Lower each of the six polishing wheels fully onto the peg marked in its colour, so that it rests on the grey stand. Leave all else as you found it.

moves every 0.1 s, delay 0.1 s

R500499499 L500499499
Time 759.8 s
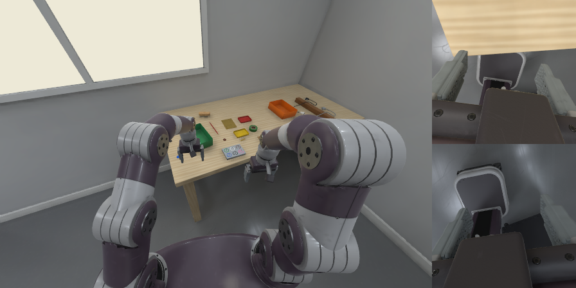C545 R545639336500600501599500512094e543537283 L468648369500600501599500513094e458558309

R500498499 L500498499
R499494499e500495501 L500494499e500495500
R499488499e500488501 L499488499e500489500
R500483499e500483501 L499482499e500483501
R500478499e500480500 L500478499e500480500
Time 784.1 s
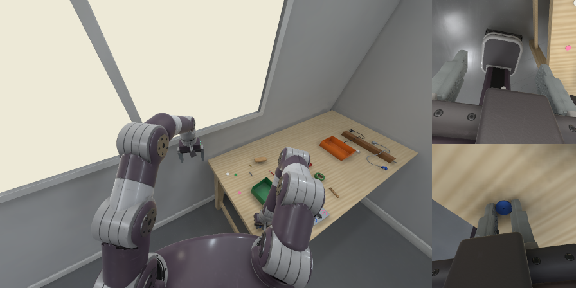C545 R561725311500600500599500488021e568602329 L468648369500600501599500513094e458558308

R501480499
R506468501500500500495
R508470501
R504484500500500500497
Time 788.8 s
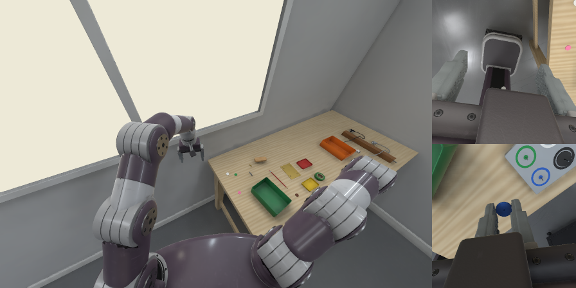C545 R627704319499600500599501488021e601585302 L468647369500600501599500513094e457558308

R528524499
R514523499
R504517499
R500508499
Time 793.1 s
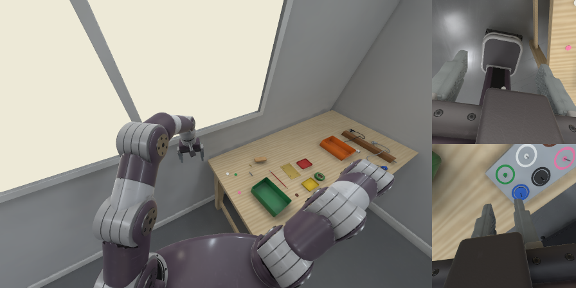C545 R630704324502600502599498490028e602588303 L468647369500600501599500513094e457558309

R449496521501498500500
R448499521502498500500
R448499520502498500500
R448499520502498500500
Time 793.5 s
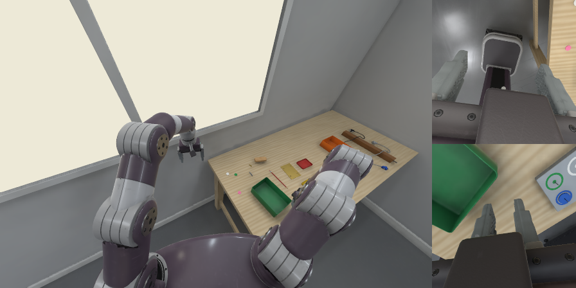C545 R609703333504600504600496493028e591582311 L468647369500600501599500513094e457558308

R447499520502498500500
R447499521502498501500
R448499521502498501500
R448499521501498501500
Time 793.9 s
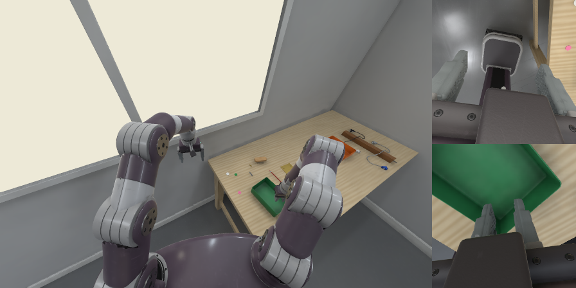C545 R588703342504600506600496495028e577579320 L468647369500600501599500513094e458558308

R448499521501498501500
R447499521502498501500
R447499521502498502500
R446499521501498502500
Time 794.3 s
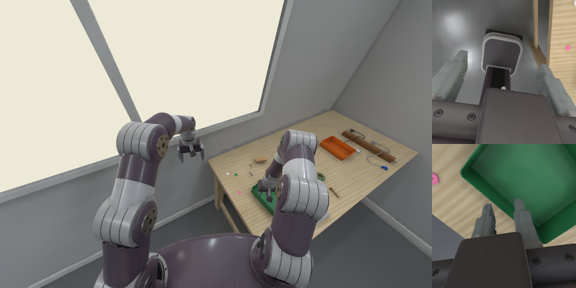C545 R567703351503600508600497498028e562579327 L468647369500600501599500513094e458557308

R446500521501498502500
R448504521501498501500
R452510519501498501500
R465519513501497501500
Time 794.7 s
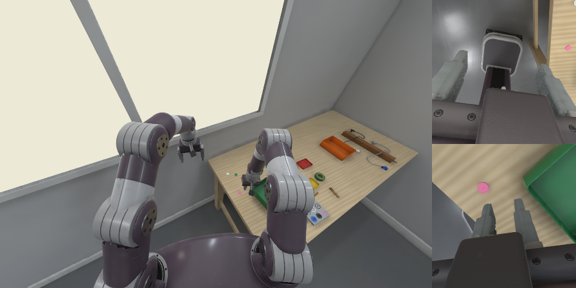C545 R545704360501600509600499501028e546581331 L468647369500600501599500513094e458557308

R480526507
R491524502501498501500
R497518500501498501500
R499509499
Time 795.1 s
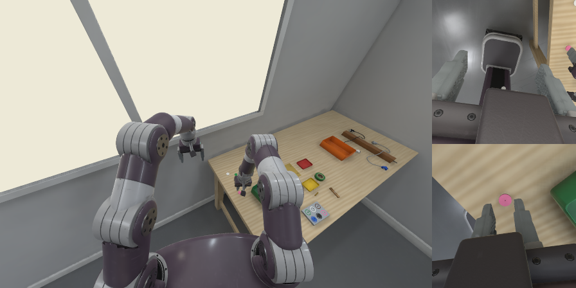C545 R538714363500600510600500504028e539590335 L468647369500600501599500513094e458557308

hold
hold
hold
R500507499
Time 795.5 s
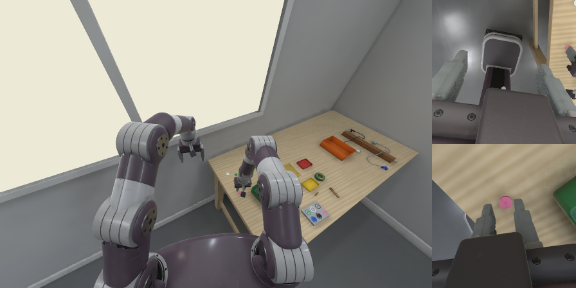C545 R538715363499599510600500505028e539592336 L468647369500600501599500513094e458557308

R500514500
R500517500
R500516499
R500513498
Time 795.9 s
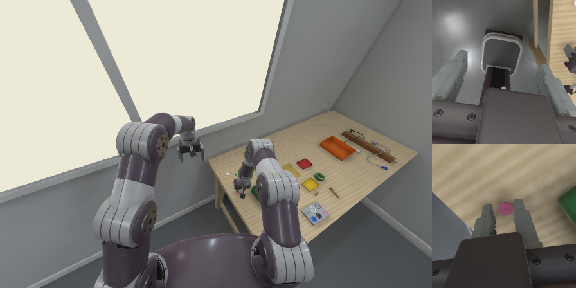C545 R538721364499599510600500505028e539597337 L468647369500600501599500513094e458557308

R500508499
R500504499
hold
hold
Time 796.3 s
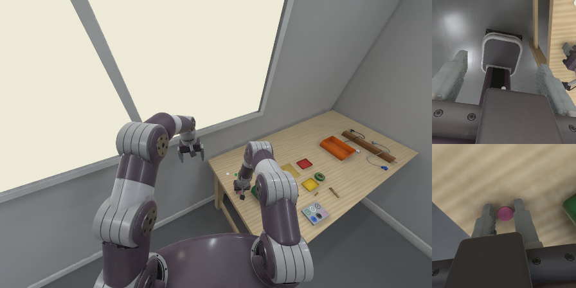C545 R538725364499599510600500505028e539601338 L468647369500600501599500513094e458557308

hold
R500501499500500500497
hold
hold
R500501499500500500497
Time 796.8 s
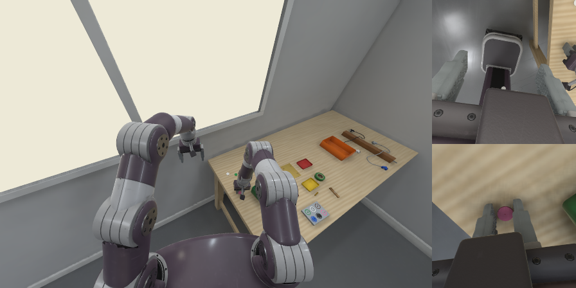C545 R538724364499600510600500505026e539601338 L468647369500600501599500513094e458558308

hold
R500501499500500500497
hold
R500501499500500500497
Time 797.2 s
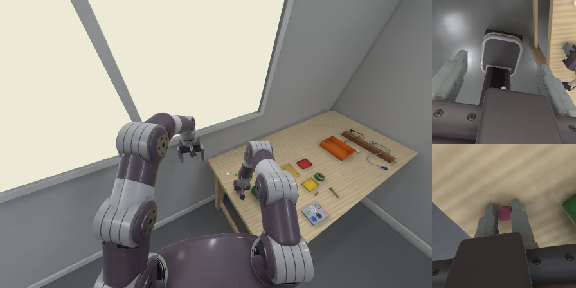C545 R538724364499600510600500505021e539601338 L468647369500600501599500513094e458557308

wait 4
R500490499501500500495
R500478499501501500500
R504463498500505500504
R511455496499509500500
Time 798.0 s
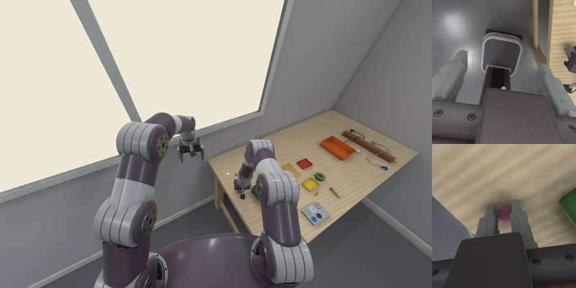C545 R538720363499599511600500504021e539597337 L468647369500600501599500513094e458557308

R526459492499511500500
R541470488500512500500
R551483485500512500500
R555492484499512500500
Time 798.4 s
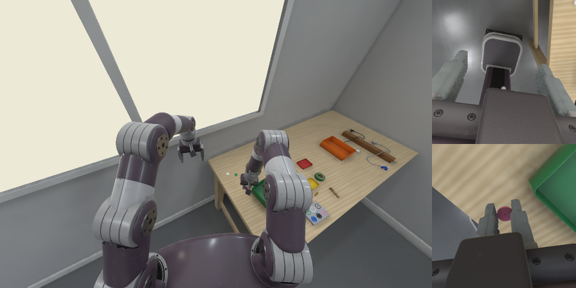C545 R549704361501599511599501489021e547582332 L468647369500600501599500513094e458557308

R556497484499512499500
R556498484499512499500
R557499482499512499500
R557499482500512499500
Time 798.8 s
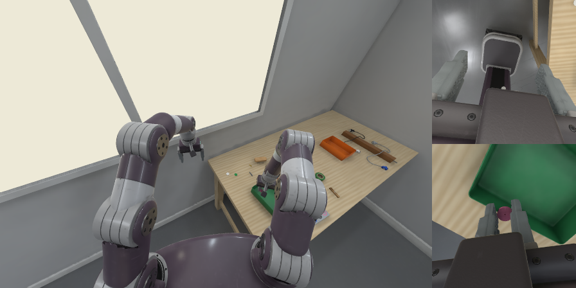C545 R571702355502600510596501473021e563580327 L468647369500600501599500513094e458557308

R556500483500512498500
R556500483499512498500
R556500482499512499500
R556499483500512499500
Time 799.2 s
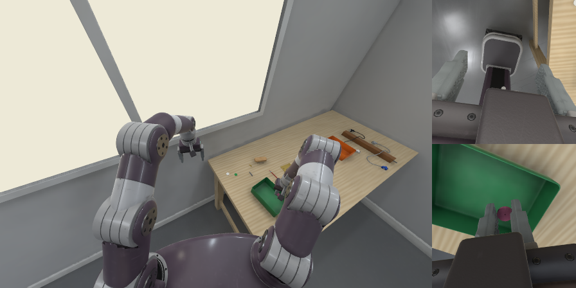C545 R595703348505600509590500456021e579581321 L468647369500600501599500513094e458557308

R556499483500512499500
R556499483499512499500
R556499483499512499500
R556499483500512499500
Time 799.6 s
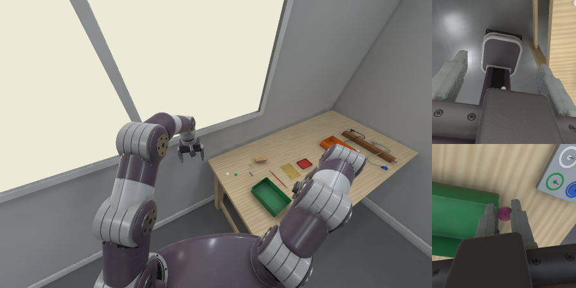C545 R619702341506600507581500441021e592585313 L468647369500600501599500513094e458557308

R556499483500512498500
R556500483500512498500
R554503483500512499500
R551508484500512499500
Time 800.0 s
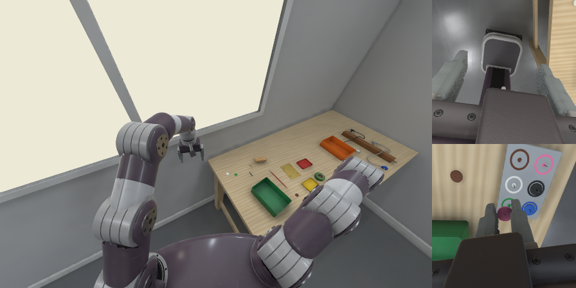C545 R643703335508600506570499428021e602591306 L468647369500600501599500513094e457557308

R539518487500511499500
R525526491501512499500
R512524495501512499500
R504517498501511499500
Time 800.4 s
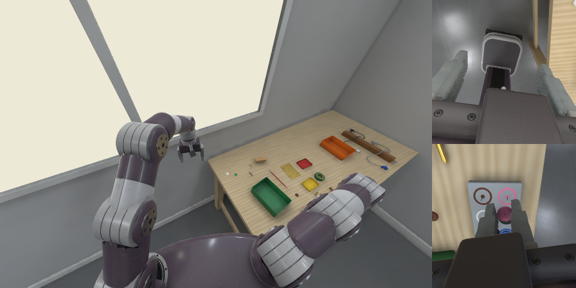C545 R659710330508600505557499418021e610606302 L468647369500600501599500513094e457558308

R500509499501507500500
hold
hold
hold
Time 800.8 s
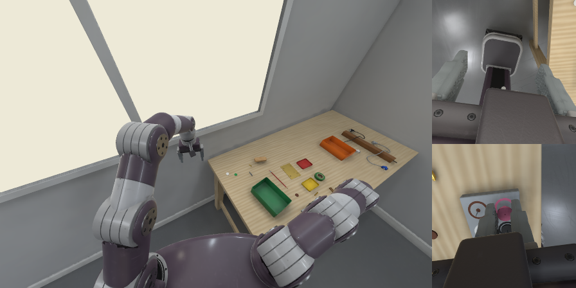C545 R661715329508600505548500412021e610611301 L468647369500600501599500513094e457557308

R499499498
R498500498
R498501499
R498501499
R498501499
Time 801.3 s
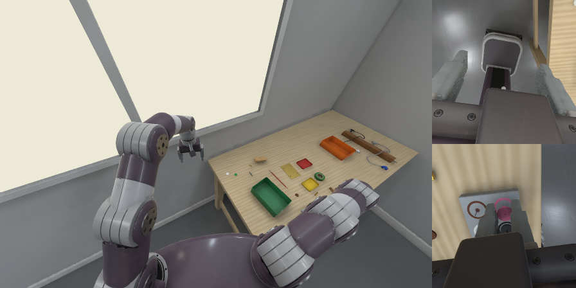C545 R660715329508600505548500412021e610612301 L468647369500600501599500513094e457558308

R499501499
hold
hold
hold
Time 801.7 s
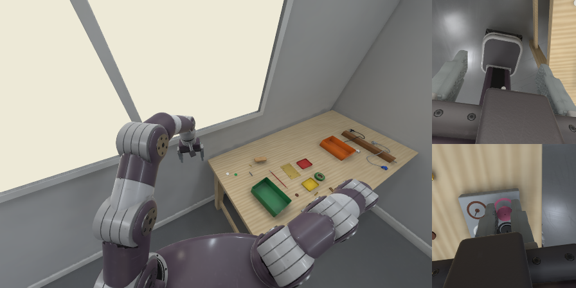C545 R661716329508600505548500412021e611612302 L468647369500600501599500513094e457558309

hold
R498500500
R497500500
R497500501
R498499500
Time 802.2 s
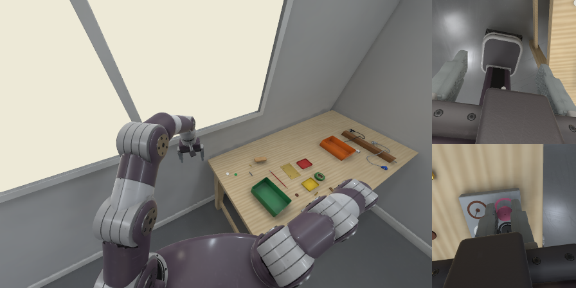C545 R660716329509600505548500412021e610612302 L468647369500600501599500513094e457558308

hold
hold
hold
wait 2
R498498498
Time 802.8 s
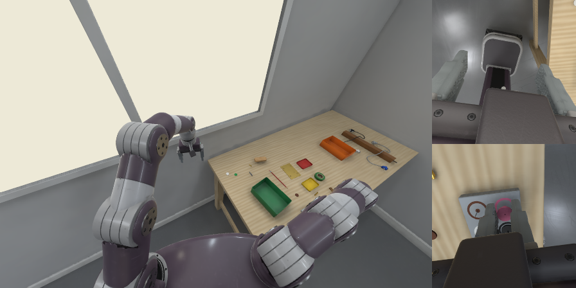C545 R660716329508600505548500412021e610612302 L468647369500600501599500513094e457558308

hold
hold
R499499499
hold
R500499499
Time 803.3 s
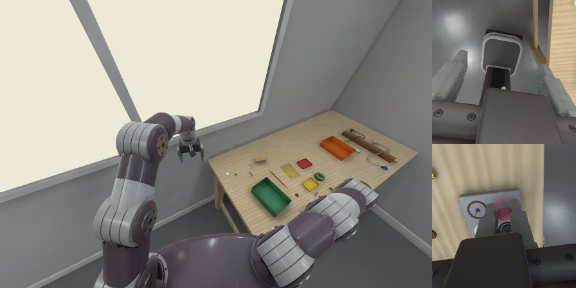C545 R660716329508600505548500412021e610611302 L468647369500600501599500513094e457558308

R501500499
hold
hold
hold
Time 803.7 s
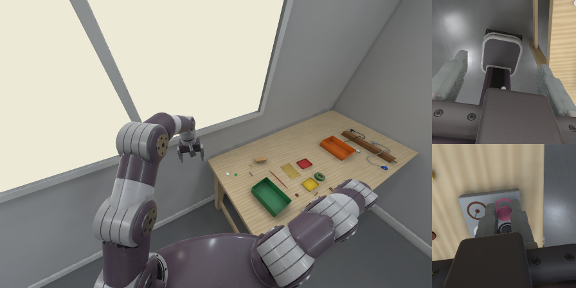C545 R660716329508600505548500412021e610612302 L468647369500600501599500513094e457558308

hold
R499501499
R499503499
R499505499
R499506499
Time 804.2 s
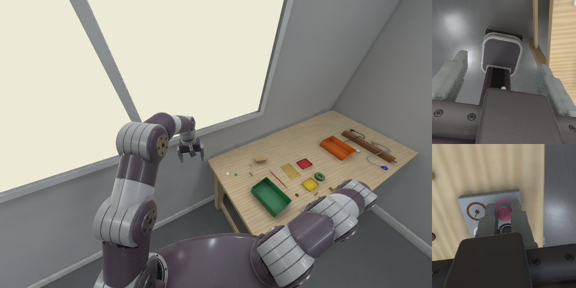C545 R660717329508600505548500412021e610613302 L468647369500600501599500513094e457558308

R499505499
R499503499
hold
hold
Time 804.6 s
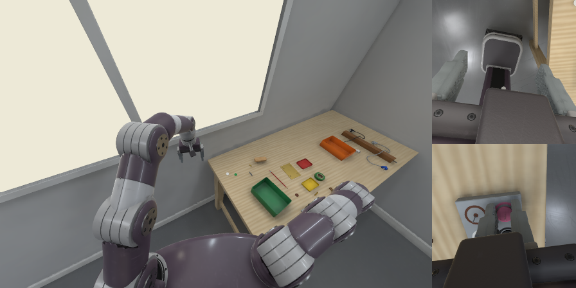C545 R660720329508600505548500412021e610616302 L468647369500600501599500513094e457558308

hold
R499499499500500500510
R499499499500500500508
hold
